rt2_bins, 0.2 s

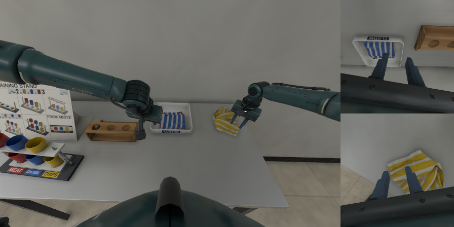R 557 -343 97, 4 5 -100, 61 79 7, 35. L 469 83 212, 44 0 -90, 20 97 10, 37. Base. Head 0 43. Camera 112 0 584, 73 0 -68, 0 -100 0

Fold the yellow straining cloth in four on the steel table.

0 128 120 116 124 132 136 174 122 128 131 119 132 148 169 128 128 128 128 128
